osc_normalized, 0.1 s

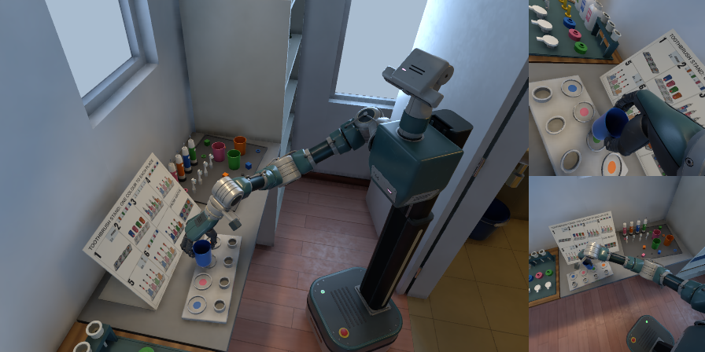R 701 -29 110, -1 -1 -100, 99 11 -1, 49, tips 15 14 124, 24 78 125, 7 78 125, -10 42 56, -22 42 51. Base. Camera 749 643 1002, -26 -70 -66, -94 33 2

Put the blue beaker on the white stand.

[0.058, 0.127, 0.001, -0.007, 0.000, 0.018, 0.28, 0.000, 0.000, 0.000, 0.000, 0.000, 0.000, 0.000, 0.000, 0.000, 0.000, 0.000, 0.000, 0.000, 0.000, 0.000, 0.000, 0.000, 0.000]
